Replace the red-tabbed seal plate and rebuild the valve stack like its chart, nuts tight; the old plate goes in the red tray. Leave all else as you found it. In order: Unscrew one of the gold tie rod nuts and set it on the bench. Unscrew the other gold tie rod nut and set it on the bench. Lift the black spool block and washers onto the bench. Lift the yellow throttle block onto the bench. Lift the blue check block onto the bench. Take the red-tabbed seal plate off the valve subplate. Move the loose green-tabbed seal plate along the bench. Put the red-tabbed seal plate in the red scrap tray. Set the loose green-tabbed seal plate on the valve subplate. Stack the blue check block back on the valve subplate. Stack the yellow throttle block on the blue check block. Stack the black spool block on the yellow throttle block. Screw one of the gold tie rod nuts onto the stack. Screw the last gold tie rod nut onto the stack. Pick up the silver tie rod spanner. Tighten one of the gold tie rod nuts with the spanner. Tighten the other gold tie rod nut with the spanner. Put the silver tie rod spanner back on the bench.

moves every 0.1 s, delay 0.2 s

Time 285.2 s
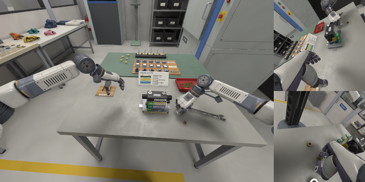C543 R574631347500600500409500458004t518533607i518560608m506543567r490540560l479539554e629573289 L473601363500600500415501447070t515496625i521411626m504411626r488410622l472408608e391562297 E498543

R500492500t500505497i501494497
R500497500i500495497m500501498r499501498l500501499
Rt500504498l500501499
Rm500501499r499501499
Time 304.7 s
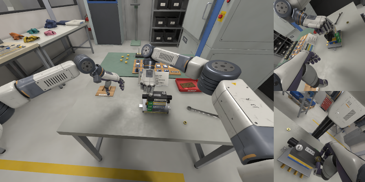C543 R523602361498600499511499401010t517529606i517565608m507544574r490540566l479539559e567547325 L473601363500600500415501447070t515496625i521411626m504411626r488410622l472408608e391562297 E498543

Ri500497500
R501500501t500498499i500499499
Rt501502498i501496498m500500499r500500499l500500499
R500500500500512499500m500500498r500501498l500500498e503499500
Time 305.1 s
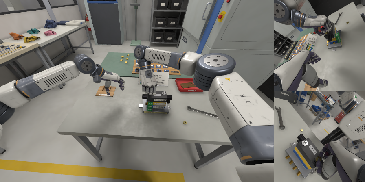C543 R523602361499600500529500404005t517532606i518561608m507544574r490540566l479539559e565545325 L473601363500600500415501447070t515496625i521411626m504411626r488410622l472408608e391562297 E498543

R500500501500528500500t501504499i501495498m500500497r500500497
R500501502500543500500t500504499i501494498m500500497r500500497l500500498e525503498
R501501502500552500500t500505498i501493497m500500497r500500497l501501498
R501501501500556500500i501492497m500500497e548500491
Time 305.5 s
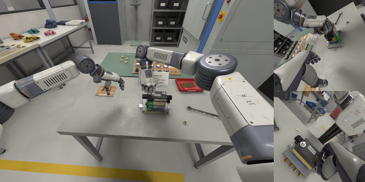C543 R523602361500600500503500400005t518532606i518560608m507544571r490540564l478539557e571546325 L473601363501600500415501447070t515496625i521411626m504411626r488410622l472408608e392562297 E498543

R501501501500558500500t500506497i501492496m500500497r500501498l500501498
R501501501500558500500i501491496m500500497r500501498l500500498e555493481
R502502501500558501500t500507497m500500497r500500497l500500498
R502502500500559501500t500506497i502492496m500500497r500501497l500501498e548482474
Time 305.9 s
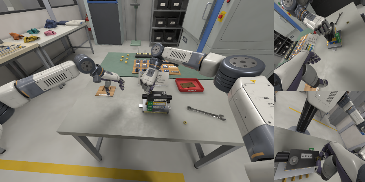C543 R523602361501600500437500422005t518532606i518560608m507544568r490541561l479540555e586546322 L473601363501600500415501447070t515496625i521411626m504411626r488410622l472408608e391562297 E498543

R502502500500558500500t500505497l500501498
R502502500500553500500t500504498i501493497m500501498r500501498l500501498
R501501499500545501500r500501498e513467482
R501502499500540501500
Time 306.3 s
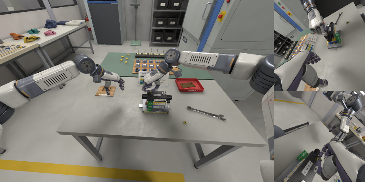C543 R524602362501600500400501505005t518533606i519560608m507544564r490542558l478541552e607535310 L473601363501600500415501447070t515496625i521411626m504411626r488410622l472408608e391562297 E498543

R501502499501534500500t500503498i501494497m500501499e485451489
R500502499501527499500r499501499
R500502499500522499500
R501502499500521500500e466460494
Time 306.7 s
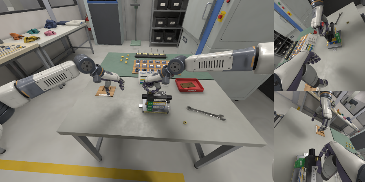C543 R524602362499600500417499556005t517533606i518560608m507545563r490542556l478542551e603517305 L473601363500600500415501447070t515496625i521411626m504411626r488410622l472408608e391562297 E498543

R501502499500521500500e473472496
R501502498499523499500e485488499
R501502498499527499500e500505504
R500502499500530499500e509518509
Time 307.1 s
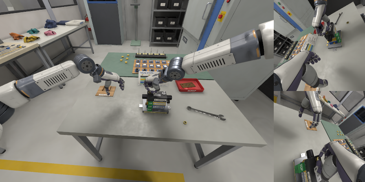C543 R524602362499600500439500579005t517533606i518560608m507546563r489543556l478542551e593506303 L473601363501600500415501447070t515496625i521411626m504411626r488410622l472408608e392562297 E498543

R500501499501532499500e506521512
R500501499501540499500i501493497e492515514
R500501499500550499500e482520520
R500501499500556500500
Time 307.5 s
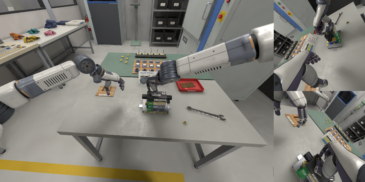C543 R524602361499600500480500598005t518533606i518561608m507546563r489543556l478542551e593512307 L473601363500600500415500447070t515496625i521411626m504411626r488410622l472408608e391562297 E498543

R500501499500558500500
R500501499500558499500
R499501499499558499500i501494497
R499501499499558499500e464524517
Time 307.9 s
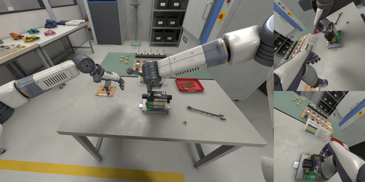C543 R524602361499600500556501583005t518532606i518560608m507546563r489543556l478542551e579517316 L473600363500600500415501447070t515496625i521411626m504411626r488410622l472408608e391562297 E498543

R499501499499558499500t500502498i501495497
R499501499499553499500m500499501r500500501e471517509
R498501499500545499500t500502499i501495498
R499501499500529500500t500501499i500498499
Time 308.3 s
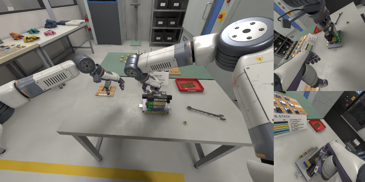C543 R524602360499600500599501513005t517532606i518560608m507546563r489543556l478542551e565525321 L473601363500600500415500447070t515496625i521411626m504411626r488410622l472408608e391562297 E498543

Rt500499500i500501500m500501499r500500499
R500501500t500497501i500503500m500501499
R500501500500498500500t500495501i500505500
R500500500500488500500t499494500i499507500m500499504r500499502l500499502
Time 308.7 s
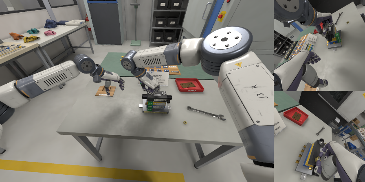C543 R524602360500600500598500479006t518532606i518561608m507545563r490543556l478542551e562528322 L473601363500600500415500447070t515496625i521411626m504411626r488410622l472408608e391562297 E498543

R501500500500474500500t500496500m500499506r500499504l500499503e508488496
R501500500500459500500r500497505
R501499500500448500500m500500506r500499506l501499505
R501499501500444500500m500499505e533483489
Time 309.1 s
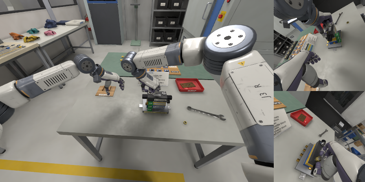C543 R524603360500600500600500496015t517526606i517567608m507544566r490542558l478541553e564526321 L473601363500600500415501447070t515496625i521411626m504411626r488410622l472408608e391562297 E498543

R501500501500443500500m500499505r500500504
R501500501500443500500l500500502e544490486
R501500501500443501500r500500502
R500500501500443501500r500500501e551502482
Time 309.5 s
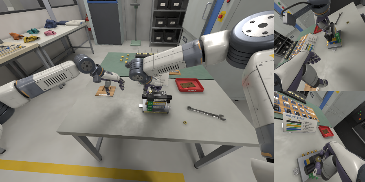C543 R524602361500600500572500569015t517526607i517568608m507544573r490541564l478540558e577520317 L473601363501600500415501447070t515496625i521411626m504411626r488410622l472408608e391562297 E498543

R500500501500443501500
R500500501500449501500l501499501e540508483
R501501501500457501500
R500500502500462501500e517500489
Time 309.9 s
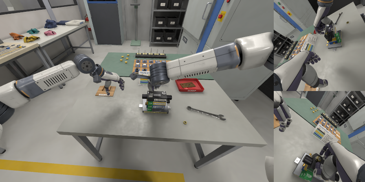C543 R524602361500600499487501599015t517526607i517568608m507543574r490540566l478540559e601521309 L473601363501600500415501447070t515496625i521411626m504411626r488410622l472408608e391562297 E498543

R500500502500465501500
R499499502500467501500e514514497
R500500501500468500500e517529501
R501501501500468500500
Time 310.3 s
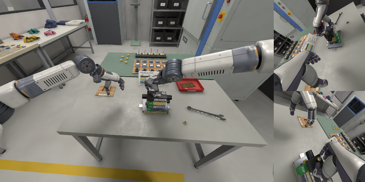C543 R524602361500600499442500581015t517526607i517568608m507543574r490540566l479539560e606521306 L473601363500600500415501447070t515496625i521411626m504411626r488410622l472408608e391562297 E498543

R500501501500466500500
R499500500500464500500
R499500500500463501500
R499500500500458501500e486526515
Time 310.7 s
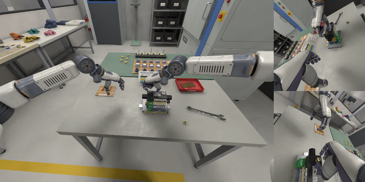C543 R524602362500600499409500541015t517526607i517568608m507543574r490540566l479539560e611538308 L473601363500600500415501447070t515496625i521411626m504411626r488410622l472408608e391562297 E498543

R499501500501451500500
R498500500501445500500e463517524
R498501500500442500500
R498500499500442500500e447507524
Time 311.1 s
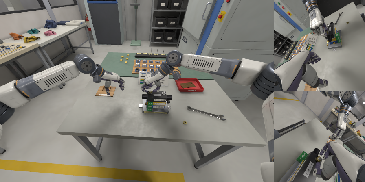C543 R524603362500600500403500477015t517526607i517568608m507543574r490540566l479539560e601548315 L473601363500600500415500447070t515496625i521411626m504411626r488410622l472408608e391562297 E498543

R499500499500442500500
R500499499501441499500e444499516
R500500499501442499500t500501500i500498500
R500500499501447499500t500505500i501494500e457492507
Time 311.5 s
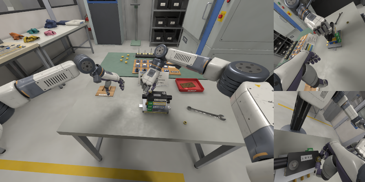C543 R523602361498600500452499412015t517526607i517568608m507543574r490540566l479539560e580550324 L473601363500600500415500447070t515496625i521411626m504411626r488410622l472408608e391562297 E498543

R500500499500453498500e466486502
R501499501501468498500i501494500e478483500
R501499501501485499500
Rt500501500
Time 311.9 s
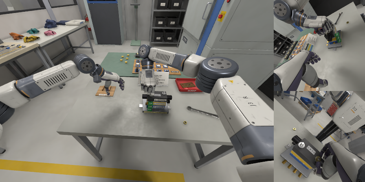C543 R523603360499600499523499403008t518530607i518563608m507543574r490540566l479539560e566546325 L473601363500600500415501447070t515496625i521411626m504411626r488410622l472408608e391562297 E498543

Rt500497499i500499499
Rt500503498i501494497m500500499r500500499l500500499
R500500500500510500500t501508496i502490495m500500497r500500497l500500497
R500500500500526500500t501509496i502489494l501500497
